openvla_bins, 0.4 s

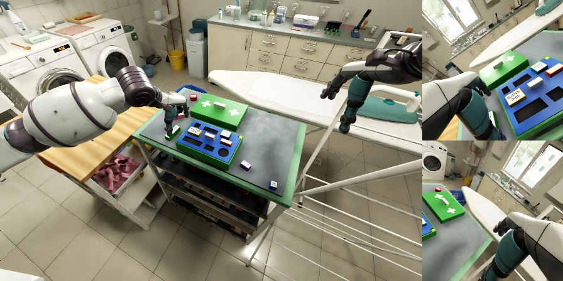R 348 -89 465, 0 64 77, 14 -76 64, 119, tips 21 -14 152, 30 130 154, 6 130 155. L -134 -73 685, -1 65 76, -46 68 -58, 68, tips 21 3 153, 21 -118 155, 8 -54 93. Camera 575, 0 -64 -77

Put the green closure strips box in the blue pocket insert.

128 128 128 128 128 128 255 128 128 128 128 128 128 128 128 128 103 123 133 128 131 130 147 128 128 128 128 128 128 128 128 128
